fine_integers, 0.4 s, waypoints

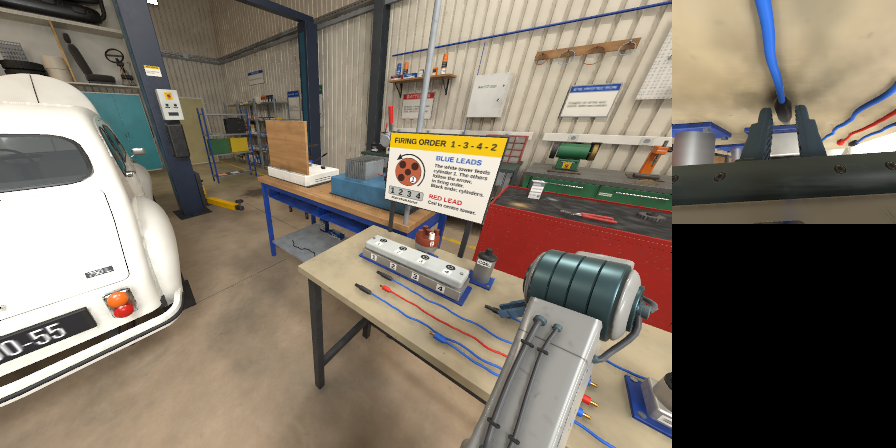R 482 -368 21, 49 51 -71, -72 69 0, 22. Base. Camera 16 146 536, 90 -3 -43, -4 -100 0
48223,-36813,2140,-9381,22034,3907,2178,0,0,0

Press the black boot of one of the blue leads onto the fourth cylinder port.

48221,-36788,1803,-9384,22045,3889,0,13,0,3
